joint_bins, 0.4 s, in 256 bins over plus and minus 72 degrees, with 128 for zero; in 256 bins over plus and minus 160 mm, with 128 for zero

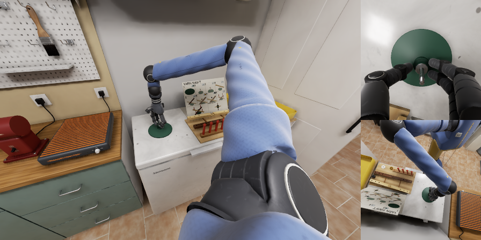R joints -52 121 45 109 -74 13 141, 687 -495 59, 0 -1 -100, 99 -13 0, 35, tips 0 -30 176, 15 27 177, -15 28 178. Torso joints 605. Base. Head -49 35. Camera 114 -74 588, 54 -61 -58, -75 -66 0

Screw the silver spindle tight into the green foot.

131 129 124 128 130 130 127 56 128 130 128 128 127 128 128 125 128 129 128 128 128 128 128
